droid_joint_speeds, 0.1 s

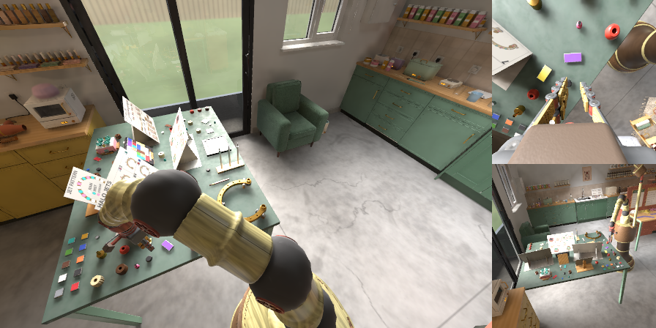R joints -43 26 27 82 -1 44 100, 489 431 144, 1 -1 -100, -83 -56 -1, 27. Torso joints 277. Base. Camera 51 165 950, 64 -29 -72, -41 -91 1

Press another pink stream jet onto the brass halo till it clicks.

[-0.20, 0.33, -0.15, -0.41, 0.05, 0.24, -0.54, 0.79, 0.000, 0.000, 0.000, 0.00]
